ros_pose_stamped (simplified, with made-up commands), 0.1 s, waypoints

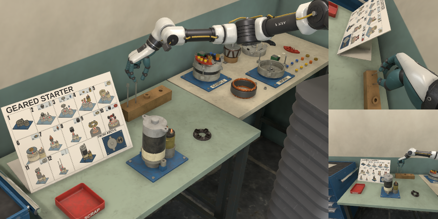R 453 -642 195, 0 0 -100, 96 -28 0, 17, tips 15 31 124, 24 63 126, 6 63 125, -10 40 65, -21 39 59. Base. Camera 1197 760 1107, -44 -71 -56, -86 50 5
pose: {position: {x: 0.4531, y: -0.6415, z: 0.1953}, orientation: {x: 0.801, y: 0.599, z: 0.003, w: 0.000}}
gripper: {position: 0.0174}
thumb: {thumb_x: 0.0150, thumb_y: 0.0309, thumb_z: 0.1242}
index: {index_x: 0.0236, index_y: 0.0632, index_z: 0.1257}
middle: {middle_x: 0.0064, middle_y: 0.0634, middle_z: 0.1249}
ring: {ring_x: -0.0097, ring_y: 0.0401, ring_z: 0.0655}
little: {little_x: -0.0214, little_y: 0.0394, little_z: 0.0592}
base: {forward: 0.0000, left: 0.0000, turn_left: 0.000}

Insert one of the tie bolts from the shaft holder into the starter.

pose: {position: {x: 0.4420, y: -0.6763, z: 0.1885}, orientation: {x: 0.807, y: 0.591, z: -0.001, w: 0.000}}
gripper: {position: 0.0178}
thumb: {thumb_x: 0.0152, thumb_y: 0.0303, thumb_z: 0.1243}
index: {index_x: 0.0236, index_y: 0.0634, index_z: 0.1258}
middle: {middle_x: 0.0064, middle_y: 0.0630, middle_z: 0.1253}
little: {little_x: -0.0214, little_y: 0.0393, little_z: 0.0596}
base: {forward: -0.0002, left: 0.0000, turn_left: -0.001}
